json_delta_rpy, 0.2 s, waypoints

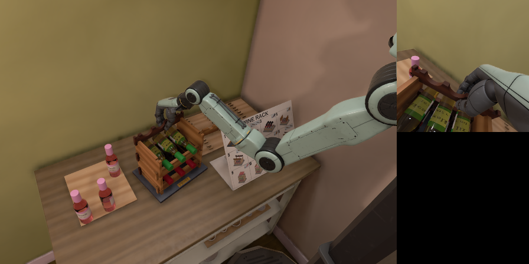R 575 446 239, -4 16 -99, 90 44 3, 9, tips 19 41 148, 31 69 150, 8 69 150, -14 52 68. Base. Camera -248 585 1012, 67 -24 -70, -29 -96 6

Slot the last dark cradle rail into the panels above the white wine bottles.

{"arm": {"position": {"x": -1.0, "y": 1.4, "z": -1.1}, "rotation": {"roll": 0.0, "pitch": 0.1, "yaw": 0.0}, "thumb": {"thumb_x": 0.0, "thumb_y": -0.3, "thumb_z": 0.0}, "index": {"index_x": 0.0, "index_y": 0.9, "index_z": 0.0}, "middle": {"middle_x": 0.0, "middle_y": 0.9, "middle_z": 0.0}, "ring": {"ring_x": 0.0, "ring_y": 0.0, "ring_z": -0.1}}, "base": {"forward": -0.1, "left": 0.0, "turn_left": 0.0}}
